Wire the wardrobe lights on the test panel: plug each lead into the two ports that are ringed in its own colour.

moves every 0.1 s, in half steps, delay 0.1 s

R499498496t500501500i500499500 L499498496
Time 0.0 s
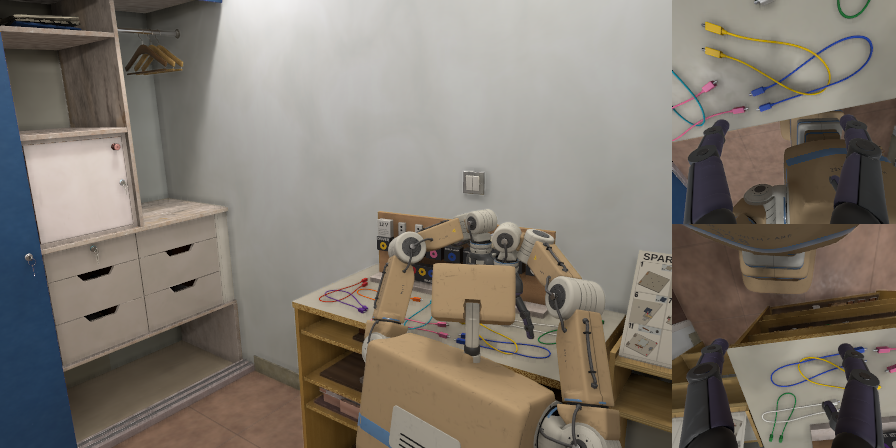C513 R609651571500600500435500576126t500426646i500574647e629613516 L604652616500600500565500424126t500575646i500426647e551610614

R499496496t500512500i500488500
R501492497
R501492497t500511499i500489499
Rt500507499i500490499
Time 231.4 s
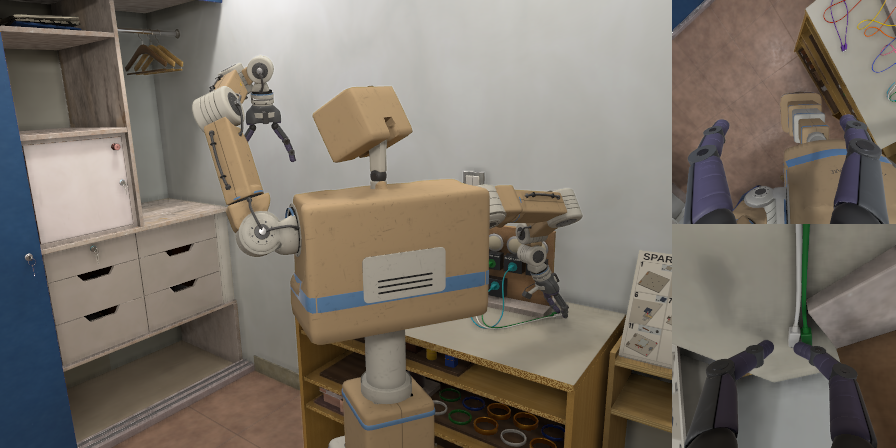C513 R680681656546588510480500598023t500480646i500519646e658583608 L456541608496599515595499532126t500575646i500426647e441507552

R506502465
R505500474
R501486491
R494472507
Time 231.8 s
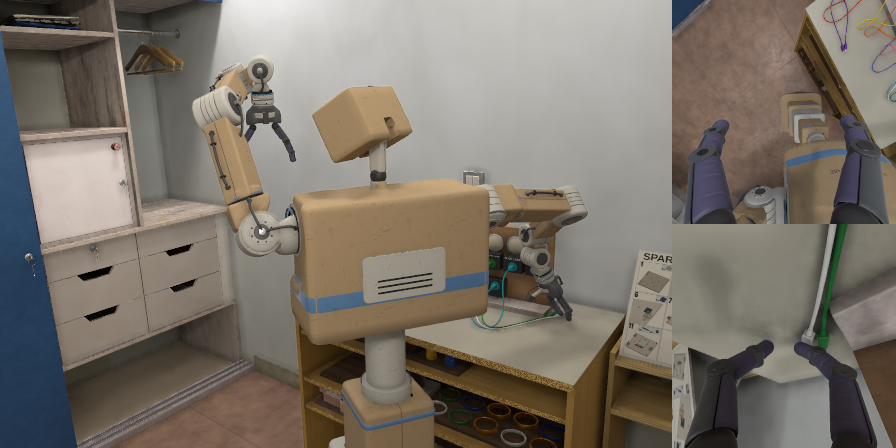C513 R681682651546588510480500598024t500480646i500520647e659581606 L457541608495599515595500532126t500575646i500426647e441507552

R492470512
R494478511
R496488506
hold
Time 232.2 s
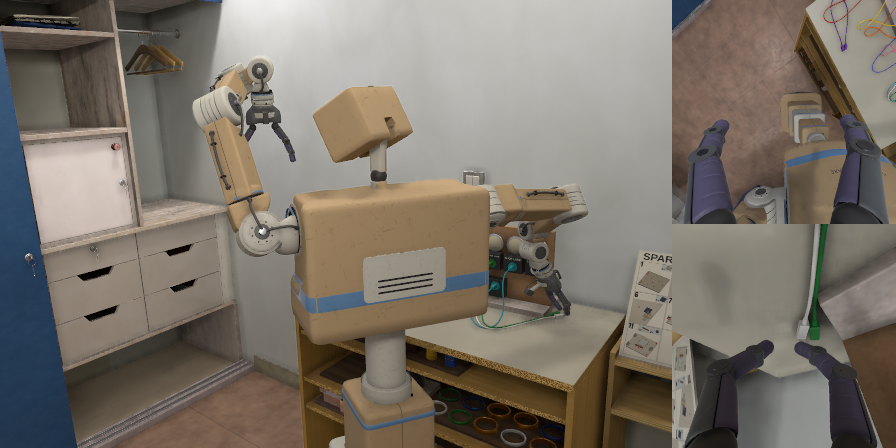C513 R680677653546588510480500598024t500480646i500520647e659581606 L456541608496599515595500532126t500575646i500426647e440507552

hold
hold
R497508503500502500500
R496518510500504500500
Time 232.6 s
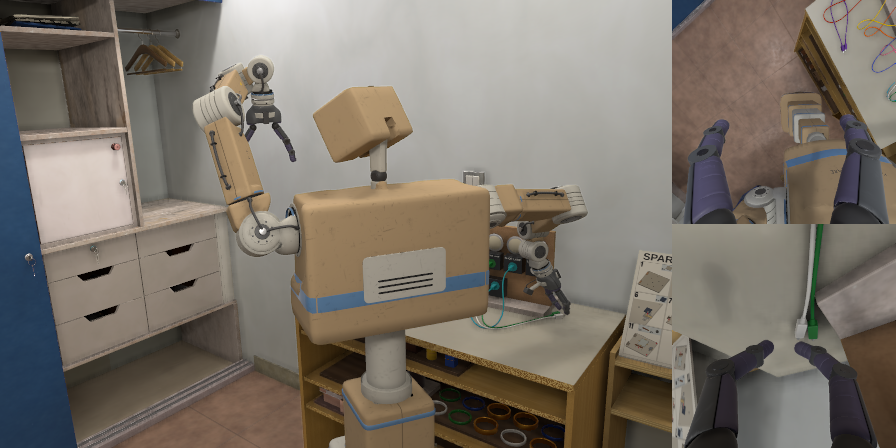C513 R680677654546588509480500598024t500480646i500520647e659581607 L456541608495599515595500532126t500575646i500426647e440507551

R496520510
R497514503
R499508498
R499506496
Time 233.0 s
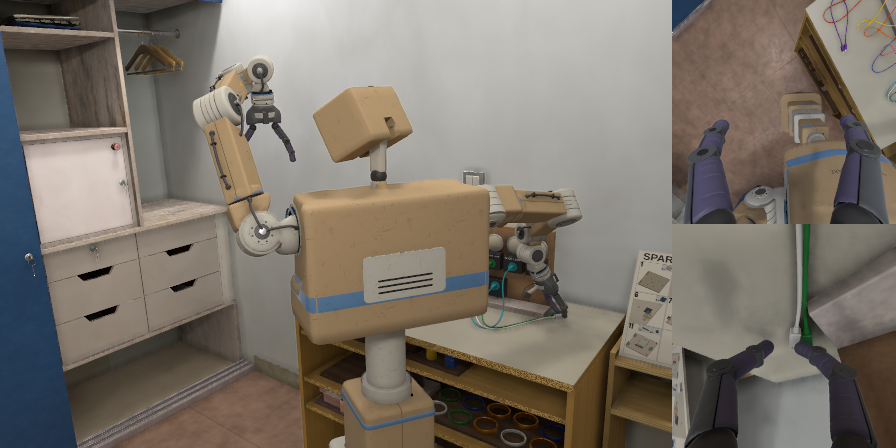C513 R679681656546588509482500598023t500480646i500520646e657584609 L456541609496599515595500532126t500575646i500426647e440507551

hold
hold
R500504489i500501501
R500504485
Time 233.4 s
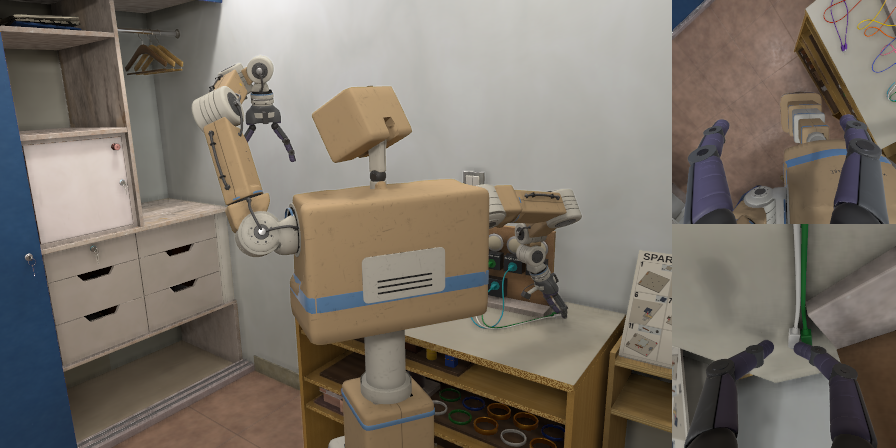C513 R679681656547588509482499598023t500480646i500519646e657584609 L456541608496599515595500532126t500575646i500426647e441507552

R502504478
R504504473
R503506471i500498501
R504506473i500497501
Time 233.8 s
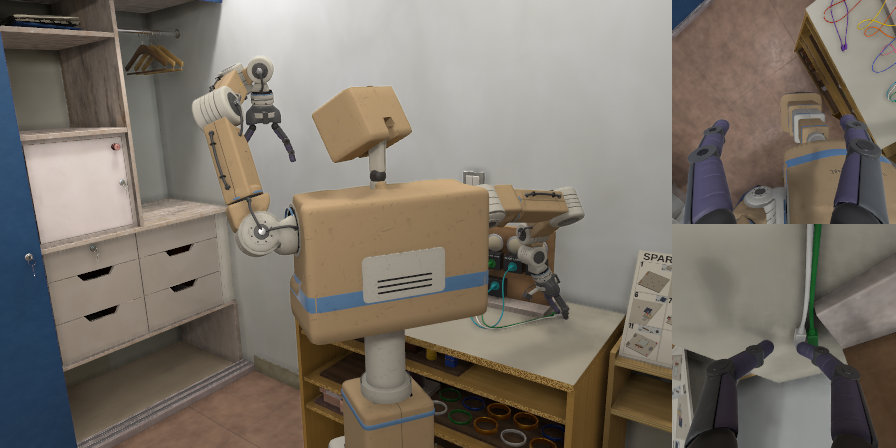C513 R680681652547588510481499598027t500480646i500523646e659582607 L456541608496599515595500532126t500575646i500426647e441507552

R504506477
R501500487i500499501
hold
Ri500501501
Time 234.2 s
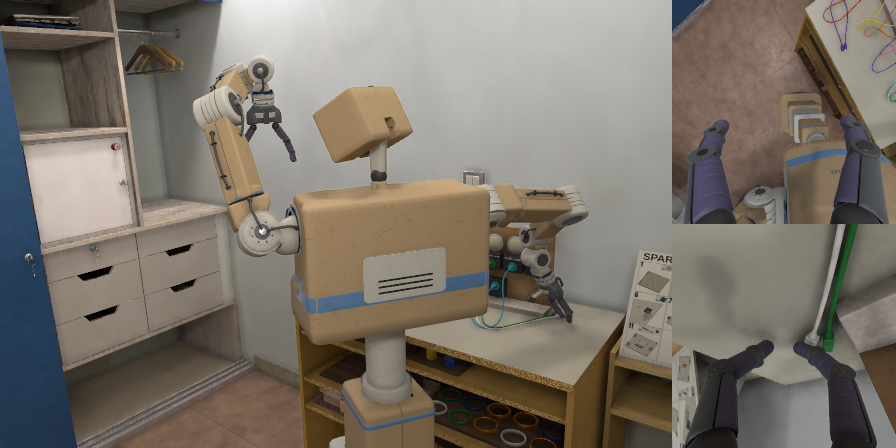C513 R681682649546588509481500598023t500480646i500519647e659582606 L457541609495599515595500532126t500575646i500426647e441507552

Ri500501500
R499496496i500501499
hold
R499494498
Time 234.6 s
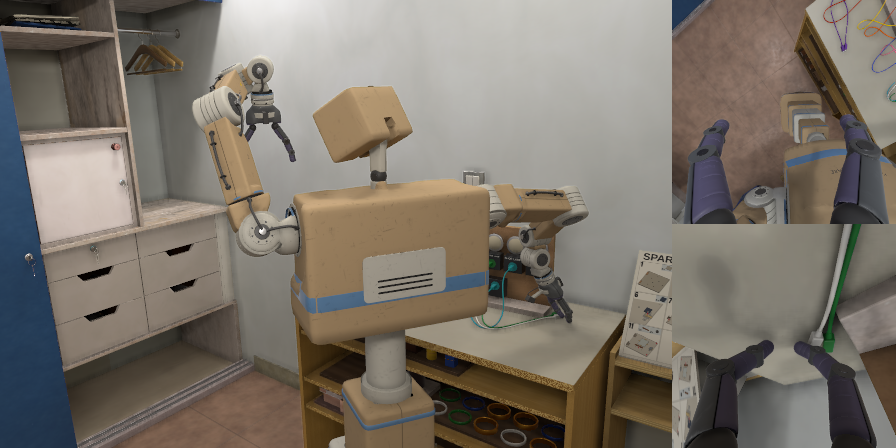C513 R681682649546588509481500598023t500480646i500520647e659582606 L456541608496599515595500532126t500575646i500426647e440507552

R501480508
R503468518
R503472525
R504482526
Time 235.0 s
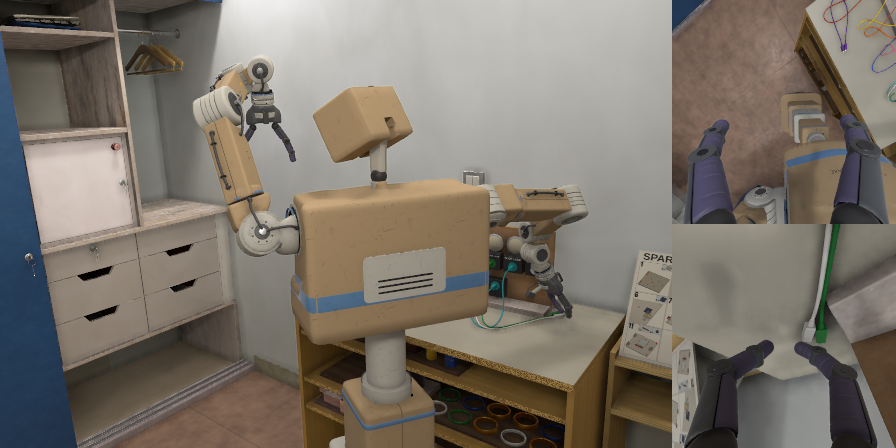C513 R681678654546588509481500598024t500480646i500520646e659581606 L456541608495599515595500532126t500575646i500426647e440507552

R504490522
R501494514
R500494504
hold
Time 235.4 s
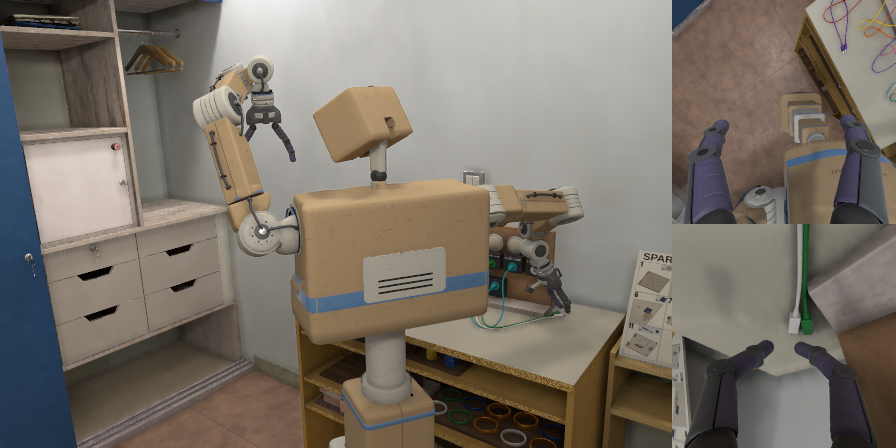C513 R682677657546588508481500598024t500480646i500520646e658582608 L456541609495599515595500532126t500575646i500426647e440507551

hold
hold
R509502501499490503500
R516506502498480507500
R522510502499474509500
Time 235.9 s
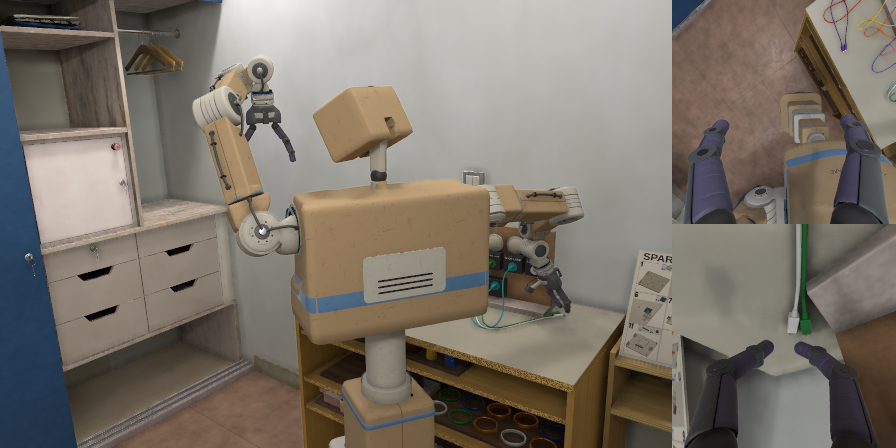C513 R683678657545589510477501597024t500480646i500520646e658582607 L456541608496599515595500532126t500575646i500426647e440507551

R522512502499474509500
R515516500500482506500
R509516501501492502500
R504514499
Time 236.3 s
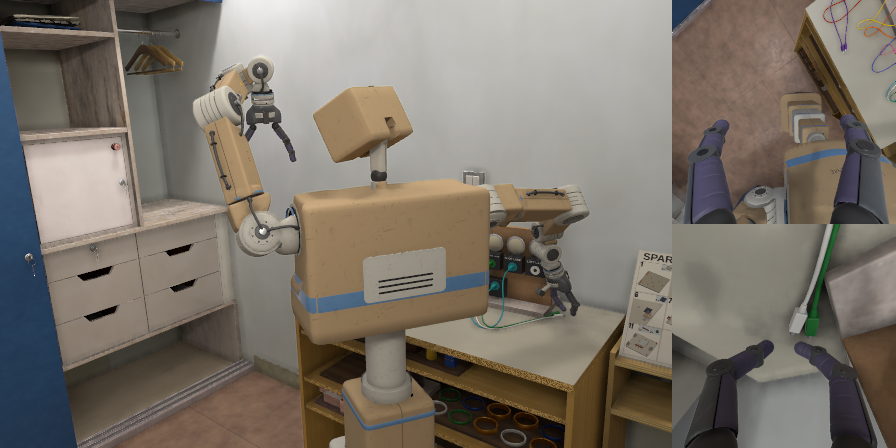C513 R687682658538591516462500593024t500480646i500520646e659582606 L456541608495599515595500532126t500575646i500426647e440507551

R499510496
R495504493
R495498487
R498496484
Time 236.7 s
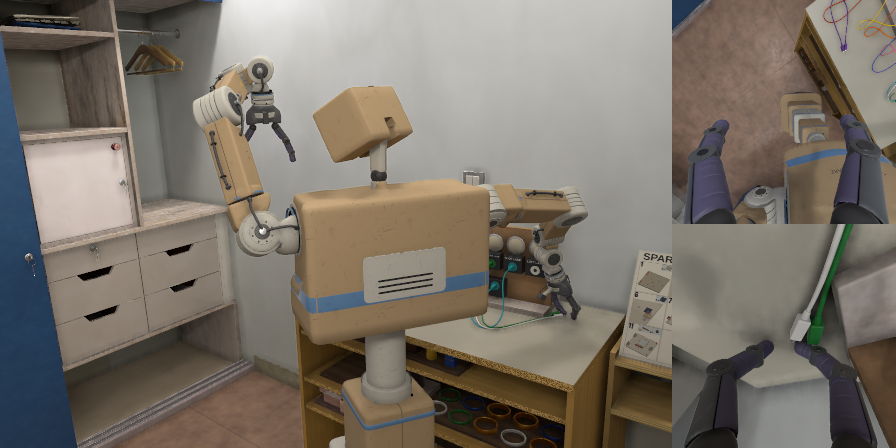C513 R687684658538591516462500592024t500480646i500520646e659582605 L456541608495599515595500532126t500575646i500426647e440507551

R499496481
R499496481
R497496482
R497496482
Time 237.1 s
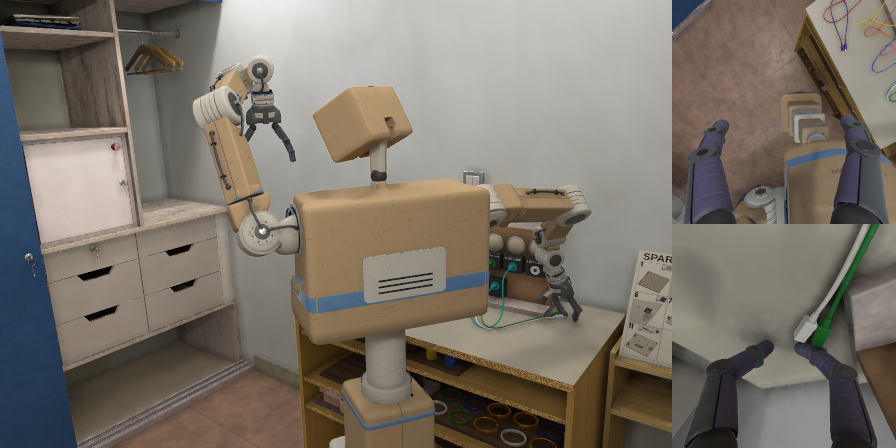C513 R687684654538591516462500592024t500480646i500520646e660580603 L456541608495599515595500532126t500575646i500426647e440507551

R497496482
hold
hold
hold
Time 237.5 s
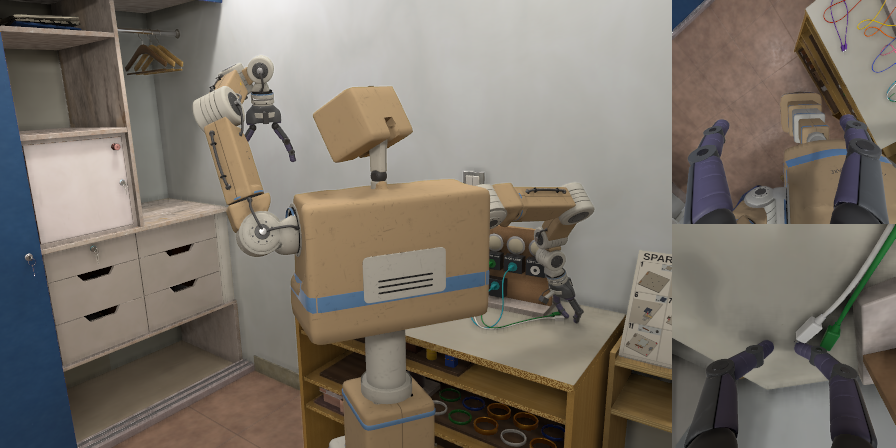C513 R687684652538591516462500592024t500480646i500520646e661579602 L456541608495599515595500532126t500575646i500426647e440507552

hold
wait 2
R497498499
hold
R499496498
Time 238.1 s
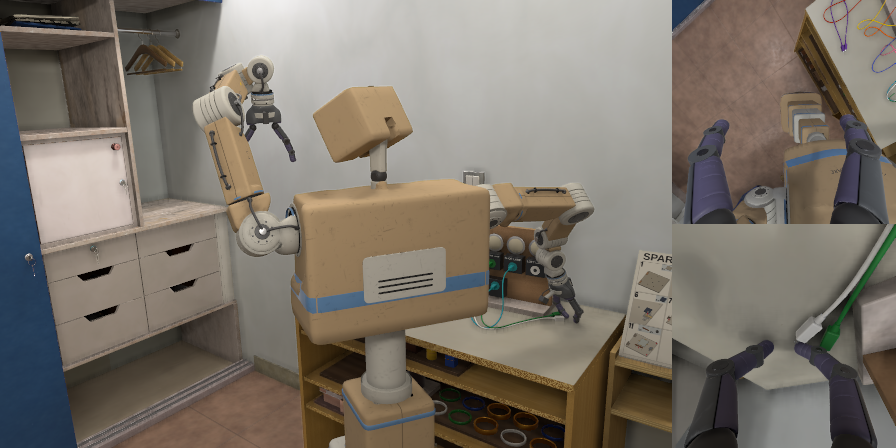C513 R687684652538591516462500592024t500480646i500520646e661580603 L456541608495599515595500532126t500575646i500426647e440507552

hold
R497496499500502500500
R493496505500514500500
R488496509501526497500
